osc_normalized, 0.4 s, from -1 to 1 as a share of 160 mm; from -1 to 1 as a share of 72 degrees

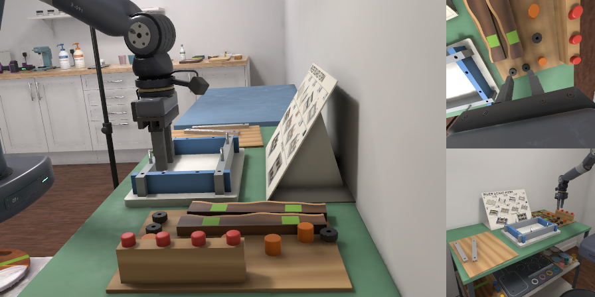R 537 -99 154, 0 0 -100, 0 -100 0, 33. Base. Camera 736 -790 379, -12 95 -28, 99 11 -7

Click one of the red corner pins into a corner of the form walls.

[0.076, -0.430, 0.029, 0.000, 0.000, 0.007, 0.40, 0.000, 0.000, 0.000]
